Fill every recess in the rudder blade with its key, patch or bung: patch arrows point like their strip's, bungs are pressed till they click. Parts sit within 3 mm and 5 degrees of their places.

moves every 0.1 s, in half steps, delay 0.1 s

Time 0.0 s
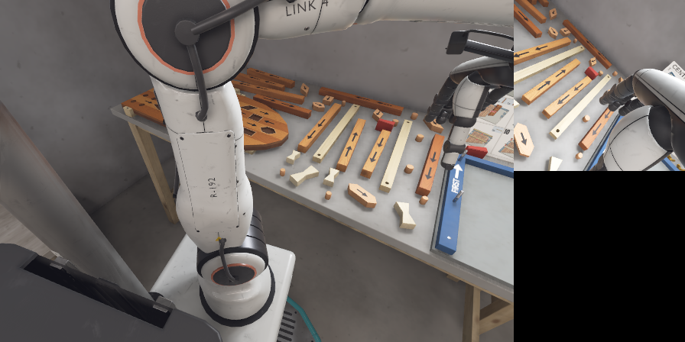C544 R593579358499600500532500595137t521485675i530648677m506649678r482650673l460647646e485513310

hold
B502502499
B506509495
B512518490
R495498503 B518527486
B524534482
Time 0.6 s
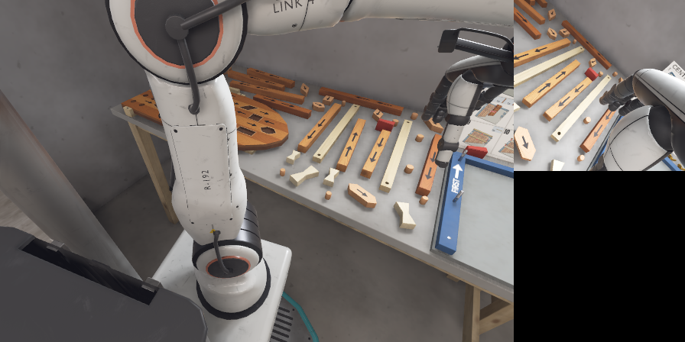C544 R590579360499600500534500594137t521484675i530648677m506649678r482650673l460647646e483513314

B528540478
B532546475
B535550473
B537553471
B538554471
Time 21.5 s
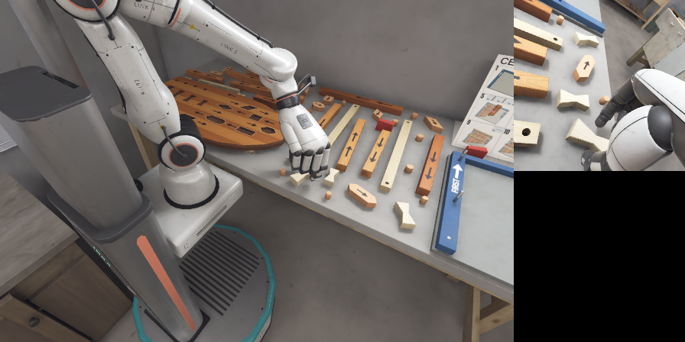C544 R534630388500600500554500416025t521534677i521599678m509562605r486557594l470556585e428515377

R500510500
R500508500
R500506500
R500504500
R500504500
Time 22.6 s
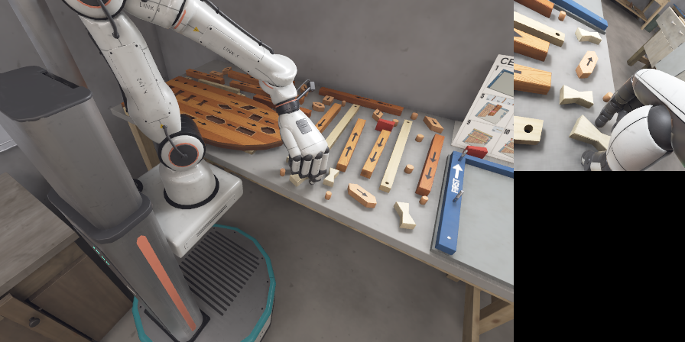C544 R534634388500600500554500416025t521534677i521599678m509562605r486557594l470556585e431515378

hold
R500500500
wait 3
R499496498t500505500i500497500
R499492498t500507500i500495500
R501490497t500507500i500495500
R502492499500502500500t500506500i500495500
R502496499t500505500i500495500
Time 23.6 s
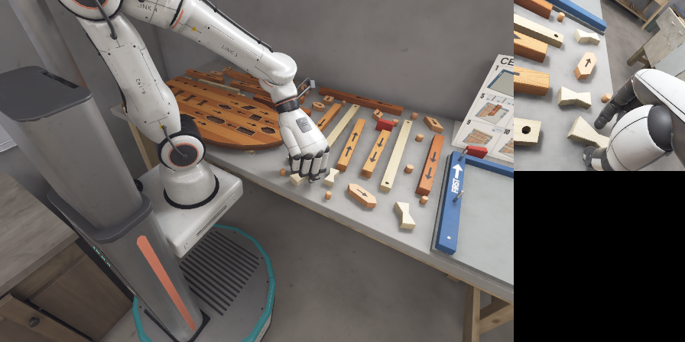C544 R534632387500600500554500416016t521541677i522595678m509562605r486557594l470556585e430515378

Rt500505500i500495500
Rt500505500i500494500
Rt500505500i500494500
Rt500505500i500494500
Rt500506500i501494500
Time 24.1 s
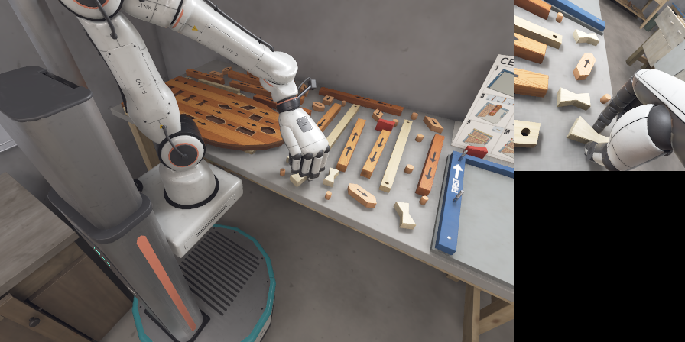C544 R534632387500600500553500415004t521549677i522586679m509562605r486557594l470556585e430515378

Rt500503499i500496499l500500499
Rt501507497i501492497m500500497r500500497l500500497
R500498500t501512495i502488495m500499495r500500496l501500496
R500492500t501514496i502488496m500500495r500500496l501501496
R500482500t501514496m500500495r500500496l501501496
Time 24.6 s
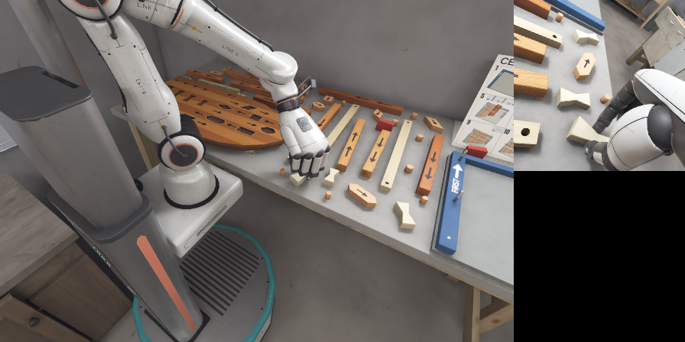C544 R534632387500600500553500415002t521550676i522584678m509562602r486557591l470556581e430515378

R498464501i502488496m500500496r500500496l501501496
R496450505i502487496m500500496r500501496l501501497
R490442521500498500500t502514496m500500496r500501496l500501497
R482448541m500500496r500501496l500501497
R470462566499496503500m500500496r499501496l500501497
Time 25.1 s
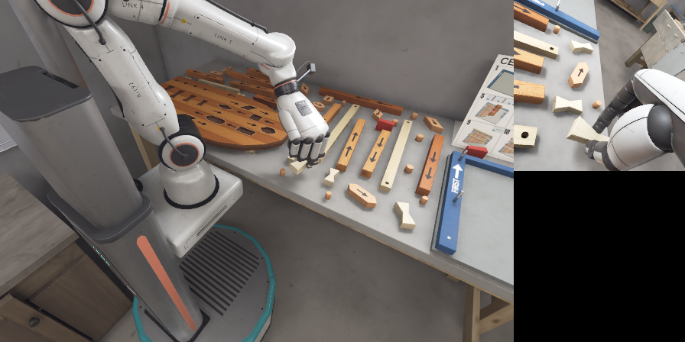C544 R532620390501600500554500416002t521551677i522584678m509562595r486558584l470558576e424517374

R459480586499494503500m500500496r499501497l500501497
R454492596501494502500
R451500598502494503500m500501497r500502498l500501499
R451502598502494503500
R450502597502494503500
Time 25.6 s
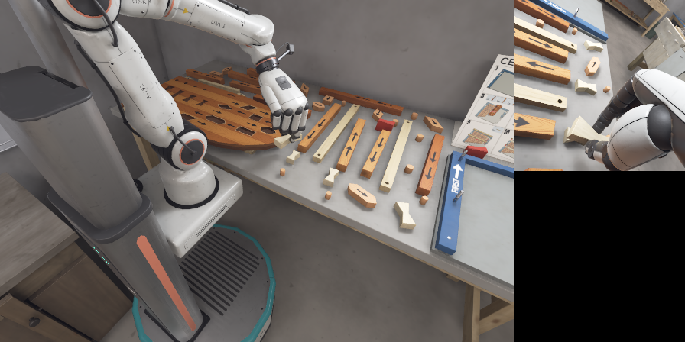C544 R520615414502600499557498418002t521551677i522584678m509563590r486559580l469559572e429516368

R450502597503494505500
R452502593503494505500
R449502592503494505500
R447502589503494505500
R446500587502494503500
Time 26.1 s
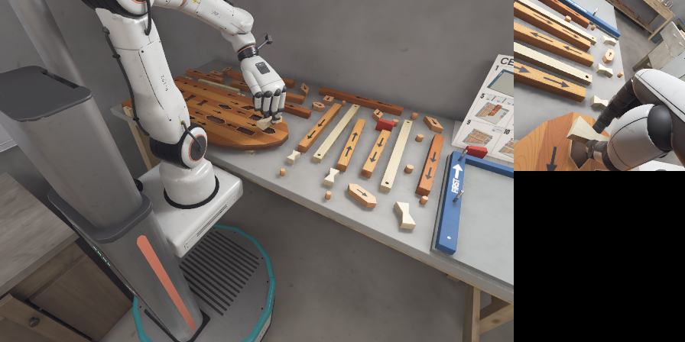C544 R507616440501600498562498421002t521551677i522584678m509564589r486560580l469560572e442514375

R447500586504494502500
R448502583504494502500
R447502579502494503500
R443500577502492503500
R444500574
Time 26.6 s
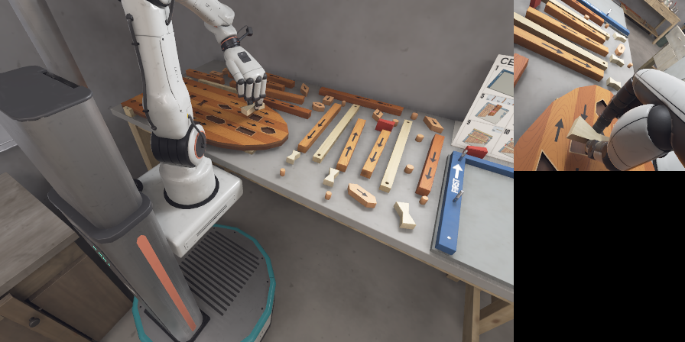C544 R494616461501600498565498424002t521551677i522584678m509564589r486560580l469560572e447513390

R443500570502494503500
R444500567502494503500
R442500564504494502500
R440500562504494502500
R438500559502494503500
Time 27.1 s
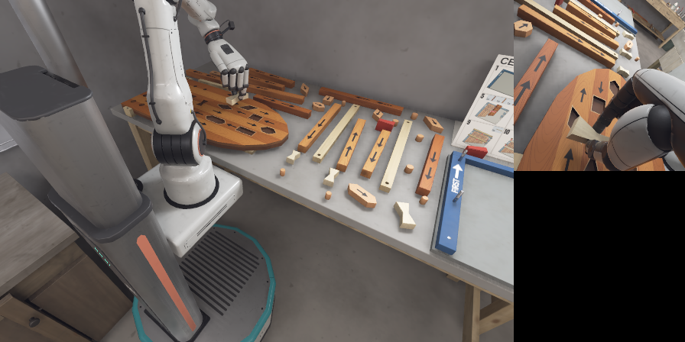C544 R478616480501600499569498428002t521551677i522584678m509564589r486560580l469560572e447515405

R438500554502494503500
R438502551501494502500
R437500550501494502500
R436500545502494503500
R436500541502494503500
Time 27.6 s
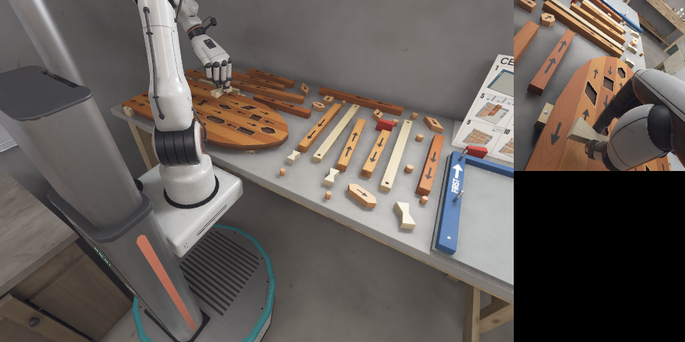C544 R459616497501600499573499432002t521551677i522584678m509564589r486560580l469560572e443519418

R436500538501494502500
R434500538501494502500
R431500534503494501500
R431500530503494501500
R430498528501494502500
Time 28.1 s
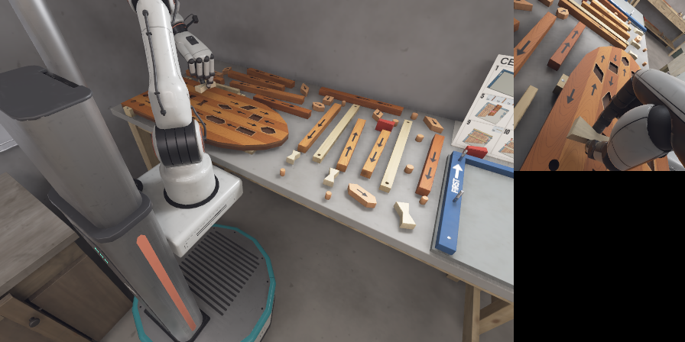C544 R441616508501600499576499436002t521551677i522584678m509564589r486560580l469560572e436525427

R430498525501494502500
R431500523502494503500
R431500523502494503500
R430500521501494502500
R429500519501494502500
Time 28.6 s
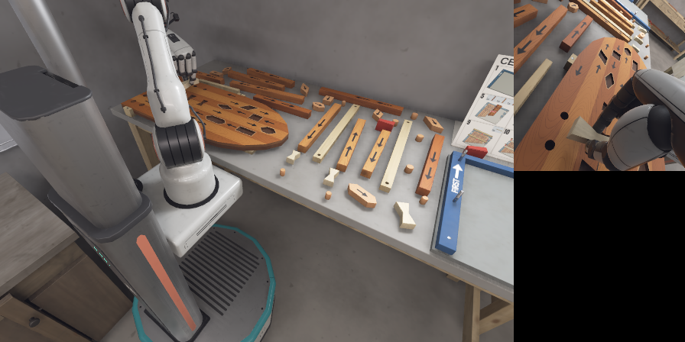C544 R421616515500600499580499440002t521551677i522584678m509564589r486560580l469560572e428531435

R429498516501494502500
R428498515501494502500
R428502515501494502500
R430506514501494502500
R443514512501496502500
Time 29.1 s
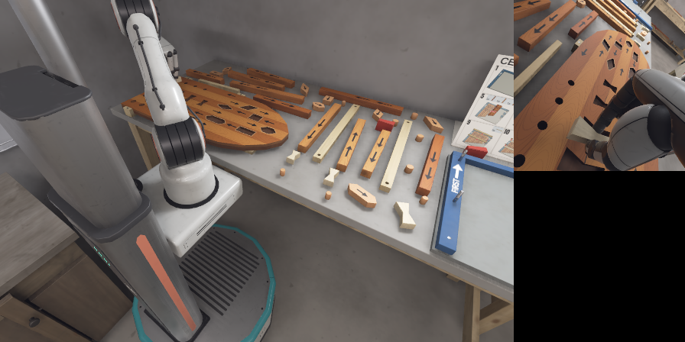C544 R401616520501600499583499444002t521551677i522584678m509564589r486560580l469560572e418540442

R455518509501496502500
R476516504
R490508500
R500502500
hold
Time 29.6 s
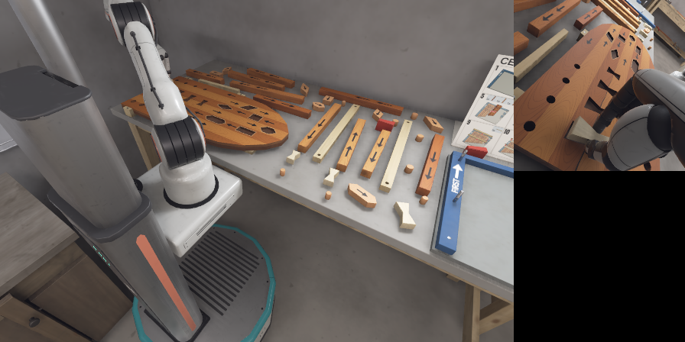C544 R393620522500600499584499446002t521551677i522584678m509564589r486560580l469560572e412547446

hold
hold
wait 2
R502496496
hold
hold
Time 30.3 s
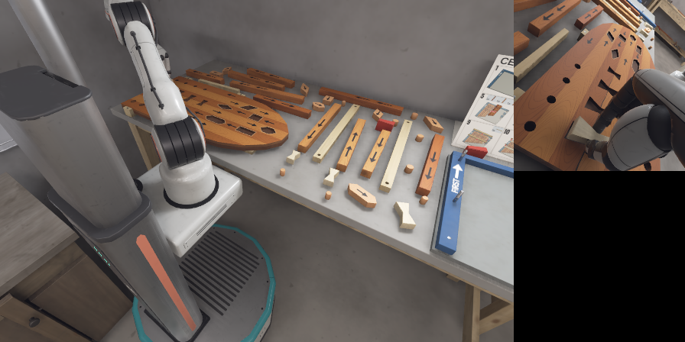C544 R393620522500600500584500446002t521551677i522584678m509564589r486560580l469560572e413546446

hold
R502500496
R502504496
R504506495500502500500
R504506495
R504506495500502500500
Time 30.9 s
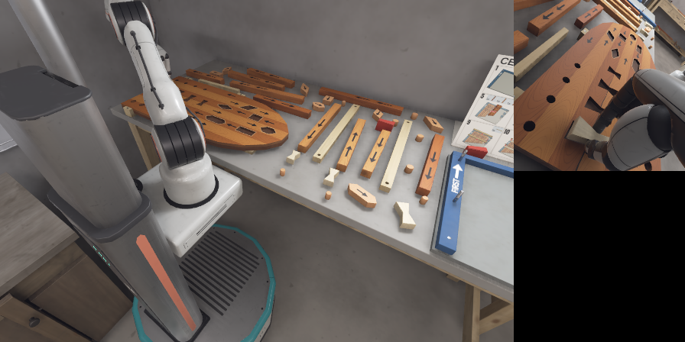C544 R393621522500600500584500446002t521551677i522584678m509564589r486560580l469560572e413546445

R502506496
R503506498
R502504499
R501504497
R501504497
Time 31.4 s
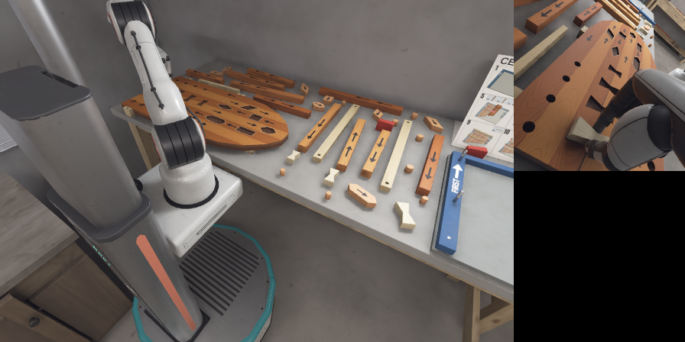C544 R393623521500600499583500445002t521551677i522584678m509564589r486560580l469560572e413546446

R501504497
Rt503513496r499501499
R502502499
hold
hold
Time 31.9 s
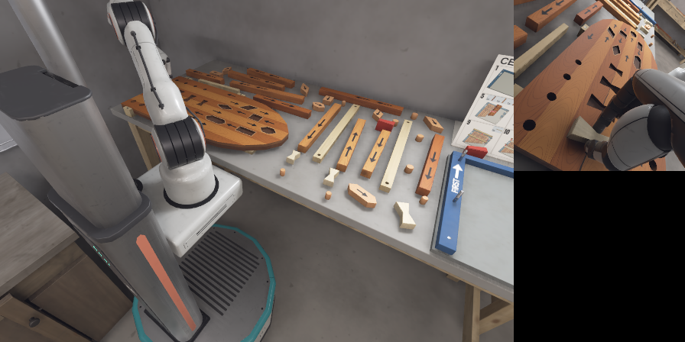C544 R393624521500600499583500445002t522551677i522584678m509564589r485560579l469560572e413546446

hold
R501500497t501507498i501493498
Rt499500500i500499500
Rt500499500i500501500
Rt500499500i500502500
Rt501498500i500502500
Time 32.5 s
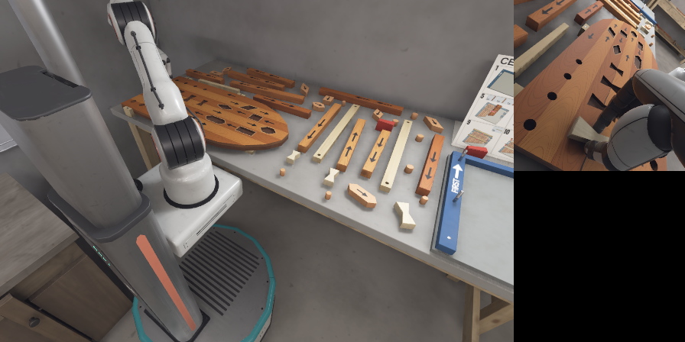C544 R393625521500600499583500445004t521549677i522585678m509564589r485561579l469560572e413546446

Rt500498500i499502500
R502490499t500491500i499508500m500499506r500500504l501497503
R503478498t499486500i499513500r500498505l500498504
R505468497t500483500i500516500m500497507r500497510l501497508
R511464498t500487500m499499508l500499505
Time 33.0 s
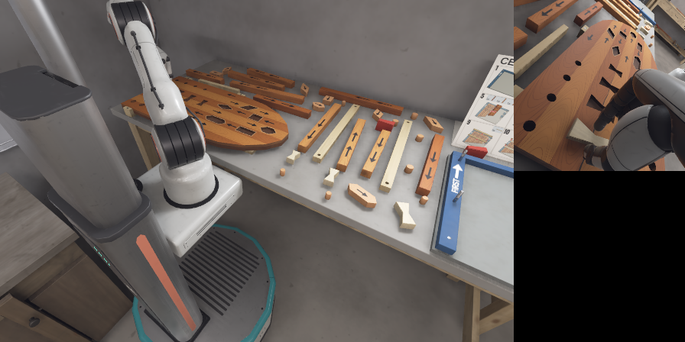C544 R393623521500600499583500445017t521540677i521595678m509562594r486560583l469557575e413546445

R532474500i500506500m499500507r500500505l501500503
R560490503500498500500m500501507r500500503l501500502
R584498503500496500500m500500503r500500503l501500502
R602498504500494500500m500500502l500500502
R607498505500494500500r500500502l500500502
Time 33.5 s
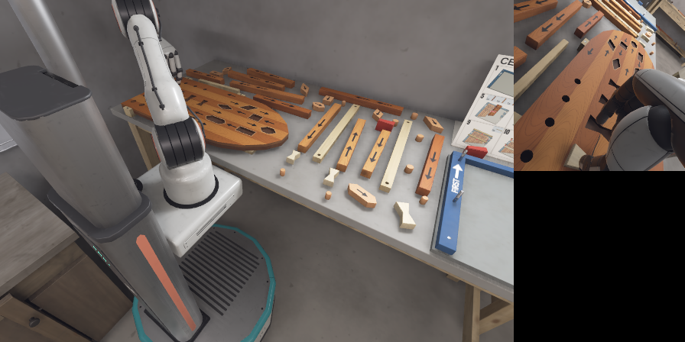C544 R406618522500600500584500446035t521527677i522606678m509561604r486557592l469556582e419540443

R610498505500494500500
R610498505501494497500l501499502
R610498506501496497500
R608498507501496497500
R611496507501494497500
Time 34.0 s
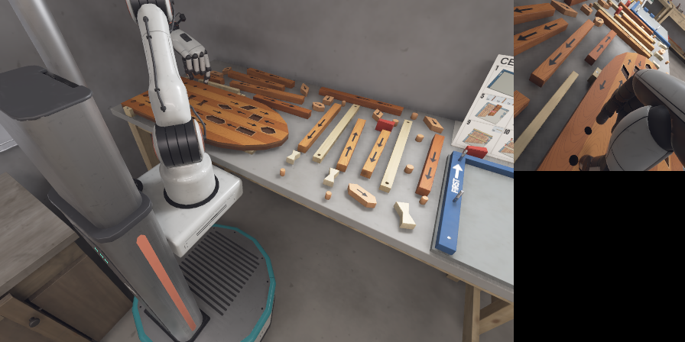C544 R435618524499600500587501451036t521527677i522606678m509561605r486557594l470555585e432532438

R610498506501494497500
R610498506501494497500
R610498506501494497500
R610496506501496497500
R610496506501496497500
